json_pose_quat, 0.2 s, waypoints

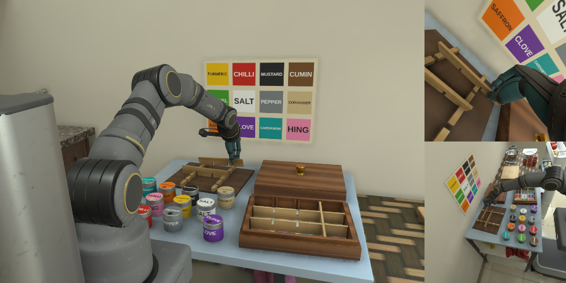R 684 -62 66, 5 -1 -100, 99 -10 5, 0, tips 13 31 105, 17 44 104, 4 44 101. Base. Camera -365 -323 478, 91 29 -30, 29 -95 -3
{"arm": {"position": [0.684, -0.062, 0.066], "rotation": [0.021, 0.741, 0.671, 0.017], "gripper": 0.000, "thumb": [0.013, 0.031, 0.105], "index": [0.017, 0.044, 0.104], "middle": [0.004, 0.044, 0.101]}, "base": [0.000, 0.000, 0.000]}

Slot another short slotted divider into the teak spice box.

{"arm": {"position": [0.668, -0.073, 0.111], "rotation": [0.018, 0.778, 0.628, 0.017], "thumb": [0.014, 0.042, 0.102], "index": [0.017, 0.038, 0.101], "middle": [0.004, 0.040, 0.100]}}
